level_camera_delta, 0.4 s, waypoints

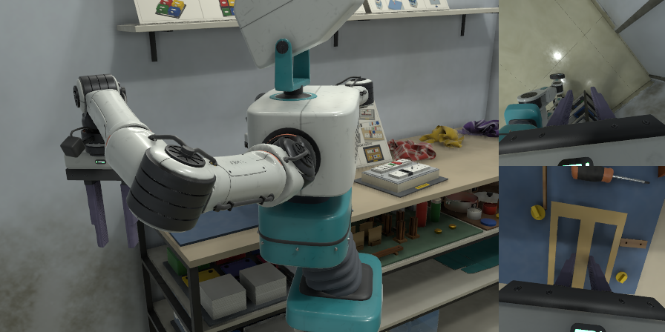R 36 547 1535, -1 100 0, 91 0 42, 30. L -248 379 778, 0 100 0, -99 0 13, 44. Base. Camera 634, -1 31 95, 100 4 0

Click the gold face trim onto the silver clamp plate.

R650481552498547501470 L500500500 B500500500
